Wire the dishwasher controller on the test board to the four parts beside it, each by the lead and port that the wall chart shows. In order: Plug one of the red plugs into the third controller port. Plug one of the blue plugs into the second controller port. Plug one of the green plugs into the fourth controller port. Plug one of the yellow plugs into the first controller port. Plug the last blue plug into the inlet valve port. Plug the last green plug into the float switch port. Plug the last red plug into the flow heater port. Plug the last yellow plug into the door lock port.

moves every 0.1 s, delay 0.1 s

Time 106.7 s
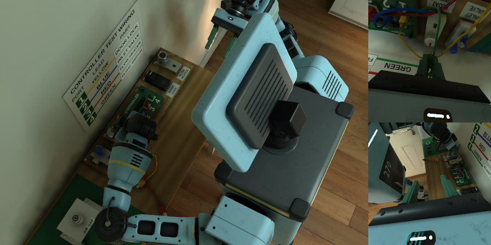C568 R526768422457553427414500551055e594803463 L441823377450582529450500414013e451780286

hold
hold
hold
L511499494
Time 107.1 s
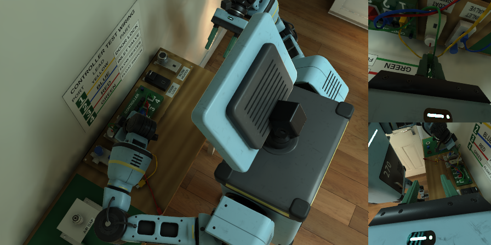C568 R526768422457553427414500551055e594803463 L441823377450582529450500414013e451780286

L522498488
L528497484e500505493
L530497483
L531497483
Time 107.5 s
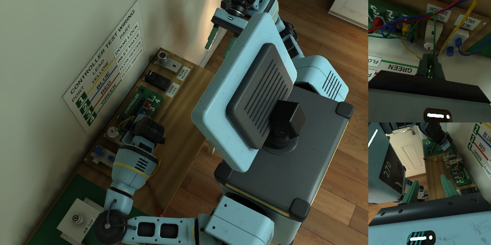C568 R527768422457553427414500551055e593803463 L450822372450582529449500414013e451782283

L530497484
L527498485
L522498488
L512498493
